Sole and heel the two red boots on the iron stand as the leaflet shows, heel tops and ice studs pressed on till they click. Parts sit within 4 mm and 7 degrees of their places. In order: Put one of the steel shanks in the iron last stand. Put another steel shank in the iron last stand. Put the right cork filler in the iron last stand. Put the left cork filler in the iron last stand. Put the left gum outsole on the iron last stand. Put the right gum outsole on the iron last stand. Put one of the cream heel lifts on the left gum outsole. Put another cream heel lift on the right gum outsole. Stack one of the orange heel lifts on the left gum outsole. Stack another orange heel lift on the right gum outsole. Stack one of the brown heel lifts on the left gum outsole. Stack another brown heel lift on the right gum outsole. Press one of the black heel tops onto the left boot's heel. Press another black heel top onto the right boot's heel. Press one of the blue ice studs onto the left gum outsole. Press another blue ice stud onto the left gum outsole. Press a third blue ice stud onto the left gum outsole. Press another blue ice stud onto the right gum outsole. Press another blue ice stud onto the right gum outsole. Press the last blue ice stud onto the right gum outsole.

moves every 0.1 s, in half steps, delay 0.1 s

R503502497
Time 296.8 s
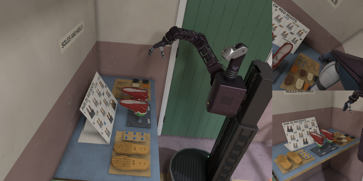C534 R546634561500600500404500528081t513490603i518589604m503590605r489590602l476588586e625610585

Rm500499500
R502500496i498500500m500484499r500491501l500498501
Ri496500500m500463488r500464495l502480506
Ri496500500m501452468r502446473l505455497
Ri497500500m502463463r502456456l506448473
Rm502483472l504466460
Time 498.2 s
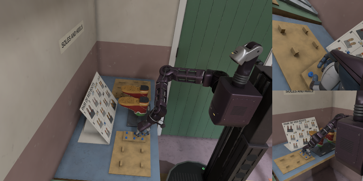C534 R525721451500600500404500471010t514523591i515556591m505536562r492534556l482533550e560646517

R503526497
R503516500
R501508499
hold
Rt500505500i500496501
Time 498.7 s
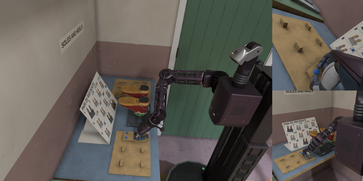C534 R525727451500600500404500471010t514523591i515556591m505536562r492534556l482533550e561651516

hold
Ri500495501
Ri500495500
Rt500498500i500495500
Rt500496500i500497500
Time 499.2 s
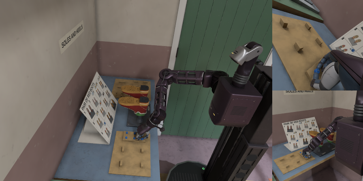C534 R525727451500600500404500471004t514527591i515550592m505536562r492534556l482533550e561651516

Rt500501498i500498499r500500499
Rt501505497i501497498m500500498r500500498l500500498
Rt501508497i501494497m500500497r500500497
Rt501506498i501494497
R501502499t501506498i501493497m500500497r500500498l500500498
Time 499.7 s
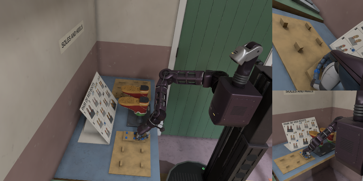C534 R525727451500600500404500471003t515527590i515548591m505536560r492534553l482533548e561651516

Rt501507498m500500497r500500498
Ri501493497r500500498l501500498
R501500499m500500497r500500498l501501498
R501494499
R501484499m500500497r500500498l500500498
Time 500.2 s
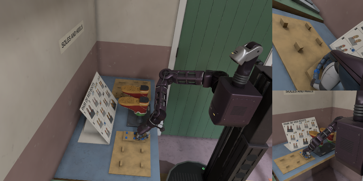C534 R525727451500600500404500471002t515527590i515548591m505536556r492534551l483534545e561651516

R501476499
R500468500500502500500e497466506
R494454508500506500500m500501499r500501498l500501499
R488438519500512500500
R483428532500518500500
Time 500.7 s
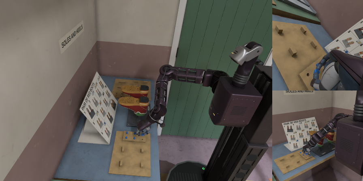C534 R524717453500600500403500474003t515527590i515548592m505537553r492534548l482534544e560644517

R477422543500520500500
R475420544501522499500t500507497i501492496r499501499l500501499e514436527
R475420544501522499500e516434523
R475420544500522500500
R474420548500522500500
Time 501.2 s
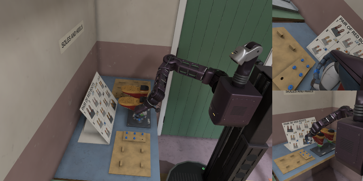C534 R517695464500600500400500494003t514527590i515548592m505537553r491535547l482535543e564630525

R474424551501522499500
R471428554501522499500
R466438561501522501500e521462516
R463452566501522501500
R465488565500524500500
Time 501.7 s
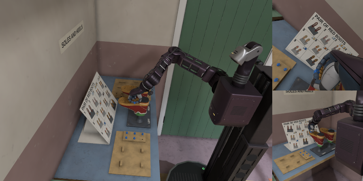C534 R509676480500600500401500515003t514527590i515548592m505537553r491535547l482536542e570619531

R468522560500522500500
R474532546501518501500
R483526529501514501500
R495516513
hold
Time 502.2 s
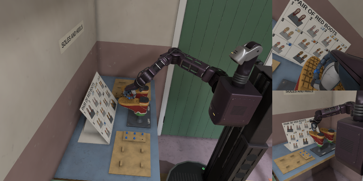C534 R501680493500600500405501531003t514527590i515548592m505537553r491535547l482536542e571622534

hold
hold
R500508494503500503500
R498516491504500507500
R499516493
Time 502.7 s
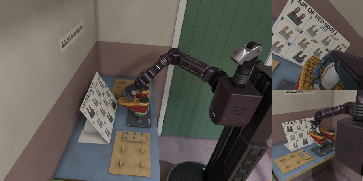C534 R501682493499600501405498531003t514527590i515548592m505537553r491535547l482536542e571622534

R502512496
R503510497
R501510499
R501512499
R501514499
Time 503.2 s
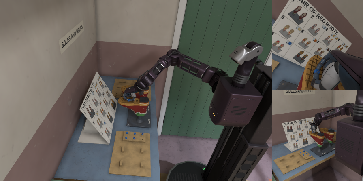C534 R501685493497600501405497531003t514527590i515548592m505537553r491535547l482536542e570624533

hold
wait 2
Rt501504499i501496498
Rt500501500i500500501
Rt500498500i500502500
Rt500496500i500504500
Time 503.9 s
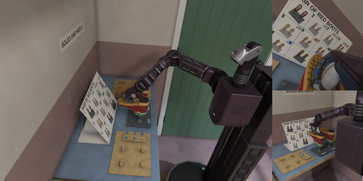C534 R501686493497600501405497531004t514526591i515548592m505537553r491535547l482536542e570625533

hold
hold
hold
Rt500499500
R503494497499500499500
R503482497499500496500
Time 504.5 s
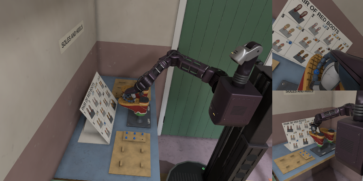C534 R501686493497600501405497531009t514523590i515552592m505537553r491535547l482536542e570625533

R501480499497500494500t500505500i500495500m500499509r500499509l500497508
R503490497499500496500
Ri500495500r500499507
Rt500503500i500495500
R500500497i501495499
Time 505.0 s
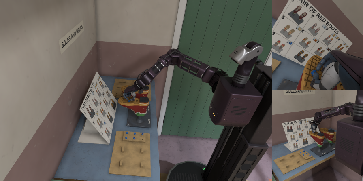C534 R501683493501600500405501531002t514527591i515547592m505536562r491534555l482533550e570624533

Rt500503500
R501500499t500504500
Rt500505500i500499500
R501504499t500505500
R501508499t500505500e500492497
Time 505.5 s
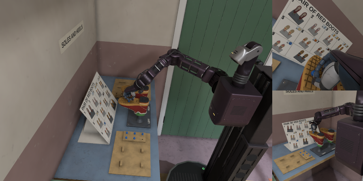C534 R501683493501600500405501531000t514532591i516543591m505536562r491534555l482533550e570624533

R503512497t500501499e499494496
R503514497t501504497i501495497m500500499r500500499l501500499e497502497
R501516499m500500498r500500498l501501498e499508501
Rl501500498
Rm500500498r500500498l500500498
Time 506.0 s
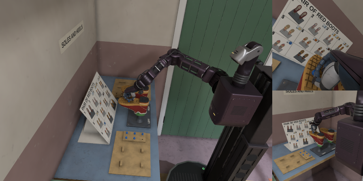C534 R501684493500600500405500531000t514532590i516543591m505536561r491534554l482533549e570623533

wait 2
R503494497r500501499l500501499
R503476494
R514460479500496500500
R530460462501490501500t501505498
R540492446501482501500i501495497m500500499
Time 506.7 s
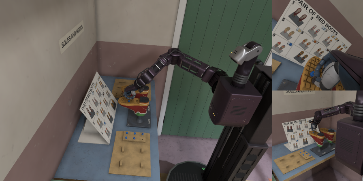C534 R502679491501600500405501530000t514533590i516542591m505536559r492535552l482534547e570621533

R545532440500476500500t501506497
R542560442499474499500t501502499i500500499m500501500r500500501l501500501e490518493
R539572448500472497500t500495501i498507500m500500503r500500502l500500501
R537576452500472500500t500490502i498513501m500500504
R536580453500474500500t500490502i499512501r500500502l500500501
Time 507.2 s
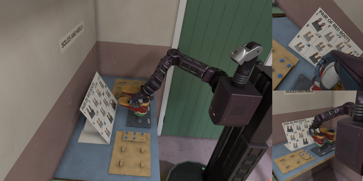C534 R513688477501600501400500509000t515533590i517543591m505537559r492534553l482534548e568624531

R534582455500474500500t500493501i499508501l500500501
R532580457500474500500t500497499l500500501e488542487
R531576460499472501500r500499501e489538485
R528568463499474501500
R522552474499478499500
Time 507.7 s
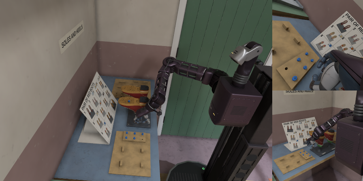C534 R522709465500600501401500483010t514523591i515555592m505536562r492534555l482534549e565636527

R515536481499484499500
R509520489500492500500
hold
hold
hold
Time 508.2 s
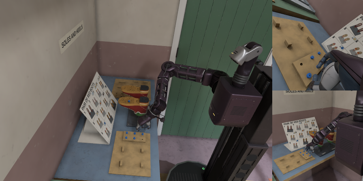C534 R525717461500600500404501471010t514523591i515555592m505536562r492534555l482534549e564642525

R501518499
R501536499
R501542499
R501538499
R501526499
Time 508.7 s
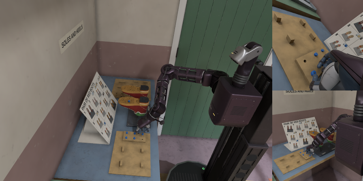C534 R525724461501600500404501471010t514523591i515555592m505536562r492534555l482534549e564647525

R501516499
hold
hold
Rt500505500i500495500l501499501
hold
hold
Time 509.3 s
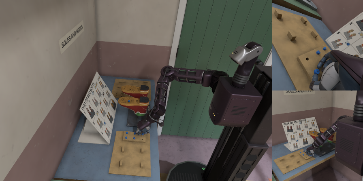C534 R525727461500600500404500472009t514524591i515555591m505536562r492534555l482533549e564650524

Ri500495500
Rt500499500
Rt500499499i500498499
Rt501503498i501497498m500500498r500500498l500500498
Rt501507496i501495497m500500497
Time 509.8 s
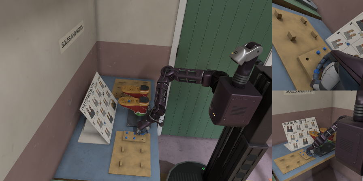C534 R525727461500600500404501472004t514526591i515549592m505536562r492533555l482533550e564650524

R500502497r500500497
Rt501507497i501494497m500500497l501500498
Rm500500497r500500498
Rr500500498l501500498
Rm500500497r500500498l500500498
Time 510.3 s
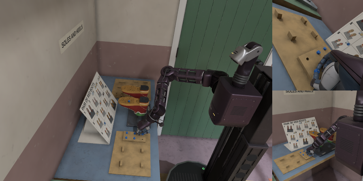C534 R525727461501600500404501472003t515527590i515549591m506536558r492533552l483533547e564650524

R501500499
R501492499i501493497m500500497r500500498l500500498
R501484499e498478504
R501476499
R500468500m500501499r500501499l500501499
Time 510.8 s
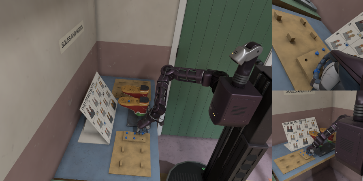C534 R525724461500600500404500471002t515527590i515548591m506536554r492533549l482533544e564648524

R495450507500506500500
R492434515500512500500
R486422523500518500500e508440520
R482414530500522500500r500501499l500501499
R482410533500522500500
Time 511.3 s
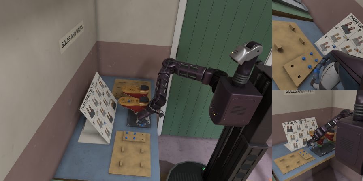C534 R522707465500600500402500482003t515527590i515548591m506537553r492534549l482534543e565637528

R480412535501522499500e518436516
R479412536501522499500e519440515
R479414539503522500500t500507498r499501499e522446515
R474420546501522501500e523452517
R469430553500522500500e523462517
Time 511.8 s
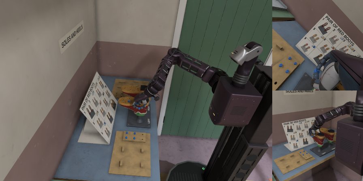C534 R517683476500600500400500502003t515527590i515548591m506537553r492535547l482535543e570622533

R462454565500522500500e521476516
R457484575500522500500e516498518
R459510573500522500500e508512514
R462528565503522500500
R471528548503518500500
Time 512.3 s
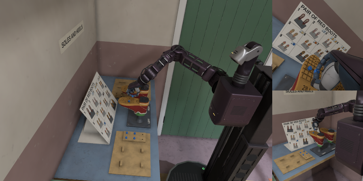C534 R506677495501600499403501523003t514528590i515548591m506537553r491536547l482535542e575618538

R482522530501514501500
R492512515
hold
hold
hold
R500508494501500504500
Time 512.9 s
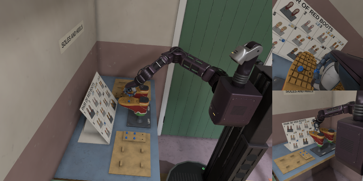C534 R502680501500600500405500531003t514528590i515548591m506537553r491536547l482535542e574621538

R500516492502500509500
R502516493
R502512496
R501510499
R501510499
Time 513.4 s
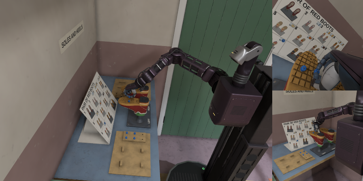C534 R502683500497600501405496531003t514528590i515548591m506537553r491536547l482535542e574623538

R501512499
R503514497
hold
hold
hold
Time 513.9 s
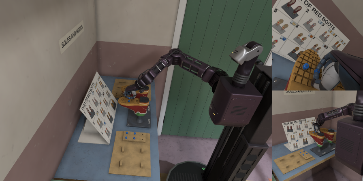C534 R502686501497600501405496531003t514528590i515548591m506537553r491536547l482535542e573625538

Rt501505498i501495497
Rt500502499i500498499
Rt500499500i500501500
Rt500497500i500503500
Rt500497500i500503500
hold
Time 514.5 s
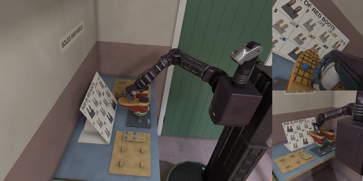C534 R502686500497600501405496531005t514526590i515550591m506537553r491536547l482535542e573625538

R501500499t500499500i499502500m500500502r500500501l500500501
R501488499499500496500t500501500i499502500m500500505r500499503l500499503
R500478497499500493500t500505500i500496500m500499509r500498508l501498507
R502484496499500496500
R503494497
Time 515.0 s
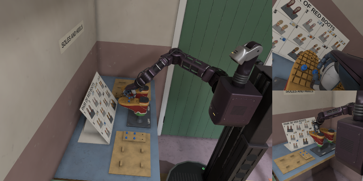C534 R502684501499600501405499531006t514526590i515552591m506537558r491534550l482534545e573623537

Rt500503500i500495500r500500502l500500502
Ri500495500
Rt500502500
Rt500503500i500496500
Rt500504500
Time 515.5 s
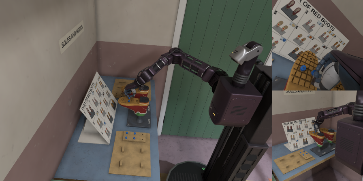C534 R502683501500600500405500531000t514531590i516545592m506536562r491534555l482533550e574623538

R500502497t500504500i500498500
R501506499t500504500
R501510499t501501499i501497498
R501514499t501502498i501496497m500500498r500500498l500500498
R501516499t501503498i501494497
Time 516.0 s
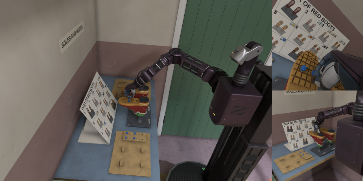C534 R502683500500600500405500531000t514534591i516543592m506536562r491534555l482533550e573623538

Rm500500497r500500498
R503512497i501495498r500501498l500501498
hold
hold
R503494497e501488499
R505474493e503478497
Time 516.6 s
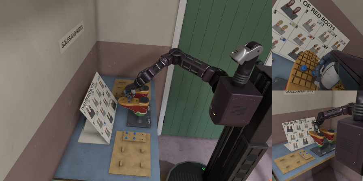C534 R502684501499600500405499531000t515534589i517543591m506536559r491534552l482534547e573624538

R510460469e498472489
R518460443500502500500t500505498i500495497e488470475
R523480422501504499500i501494496
R526506411501504499500t501505497m500500499e470484449
R525536412500504500500t501502499i501499498m499500500l501500501e467496446
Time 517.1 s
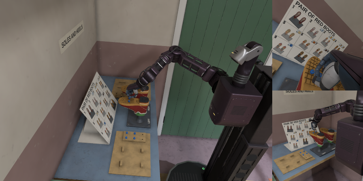C534 R505677487500600500406500533000t514534590i516542592m506536559r491534552l482534547e571618532

R523560422t500494501i499507499m500500502r500500502l500500501e464504440
R520576433500504500500t500490502i498513500m500501503r500499503e466514442
R519582441500504500500t500489502i498512500m500500502l500500501e467528443
R518586446500504500500t500493501i499508501m500500502l500500501e471542451
R513586452t500497499r500500501e475552455
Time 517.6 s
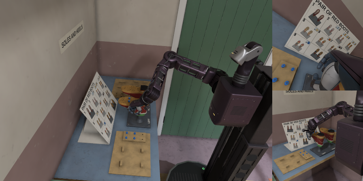C534 R511695469500600500407500536008t514524591i515554591m505537561r491534555l482534548e561621516

R511588465500504500500l500500501e480556461
R508584476e486556467
R505566487499502501500e492542480
R504546496499502501500
R503524500l501499500
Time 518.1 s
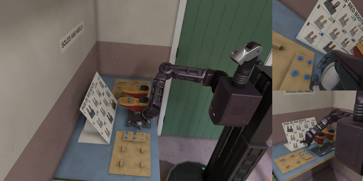C534 R513715462501600500408501539010t514523590i515556592m505536562r491534556l481534549e556635506

hold
hold
Rl500500501
R503504497
R503518497
R501534499
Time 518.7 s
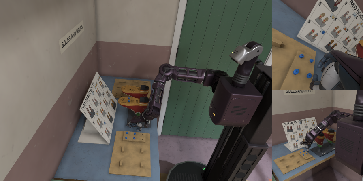C534 R513718462500600500408500540010t514523590i515556592m505536562r492534556l482533550e556638506

R501540499501500501500
R501538499
R501526499
R501516499
R501508499
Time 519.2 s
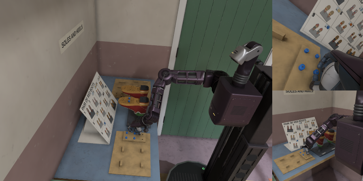C534 R513726462500600500408500540010t514523590i515556592m505536562r492534556l482533550e556644504

hold
hold
Rt500505500i500495500
hold
hold
Ri500496500
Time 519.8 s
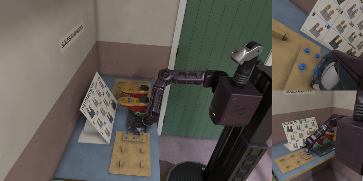C534 R513727462500600500408500540005t514527590i515552591m505536562r492534556l482533550e556645504

Rt500497500i500496500
Ri500498500
Rt500501499i500499499r500500499l500500499
Rt501506498i501498499m500500498r500500498l500500498
Rt501508497i501494497m500500497r500500497l501500498
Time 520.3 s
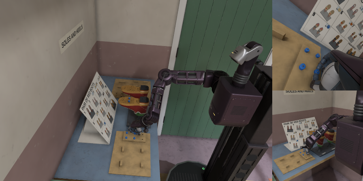C534 R513727462500600500408500540005t514525590i515549591m505536562r492534555l482533550e556645504

Rl501500498
Rt501506498i501493497m500500497r500500498l501501498
Rm500500497r500500498
Rr500500498l500500498
R501500499i501493497m500500497r500500498l500500498
